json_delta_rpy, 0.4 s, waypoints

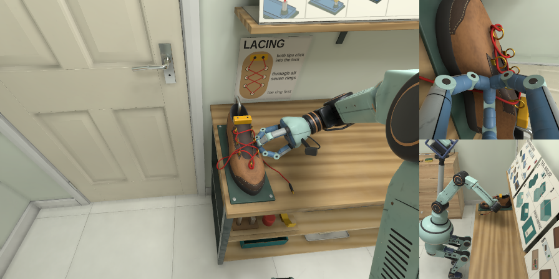R 448 33 893, -10 90 -42, 58 39 72, 0, tips 0 -6 134, 7 4 135, -7 4 134. Base. Head -5 46. Camera 92 203 1305, 70 -6 -72, -8 -100 0

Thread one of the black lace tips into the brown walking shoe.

{"arm": {"position": {"x": 0.6, "y": -5.0, "z": 4.9}, "rotation": {"roll": 0.0, "pitch": 0.0, "yaw": 0.1}, "thumb": {"thumb_x": 0.0, "thumb_y": 6.8, "thumb_z": -5.4}, "index": {"index_x": -8.8, "index_y": -4.9, "index_z": -7.5}, "middle": {"middle_x": 8.9, "middle_y": -5.2, "middle_z": -6.5}}, "base": {"forward": 0.1, "left": 0.0, "turn_left": 0.0}, "head": {"pan": -0.1, "tilt": 0.0}}
